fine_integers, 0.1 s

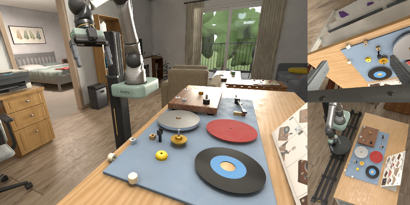R 196 -521 284, 35 -20 -91, 35 93 -7, 110. Base. Camera 665 -998 343, -42 85 -33, 90 43 -4
19626,-52098,28443,4663,27010,-1965,11000,0,0,0

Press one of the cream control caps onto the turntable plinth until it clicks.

23336,-54472,27454,9019,24546,-862,11000,0,2,0
